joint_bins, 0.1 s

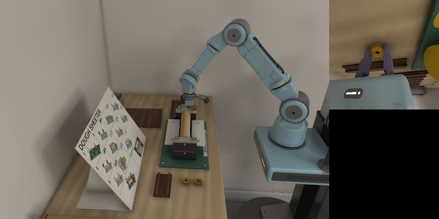R joints 19 39 -2 109 -8 38 -33, 517 -175 15, -1 0 -100, -1 100 0, 27. Torso joints 517. Base. Camera 521 1126 783, 8 -86 -50, -100 -9 -1

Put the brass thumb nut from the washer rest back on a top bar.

130 125 130 128 124 132 121 68 128 128 128 128
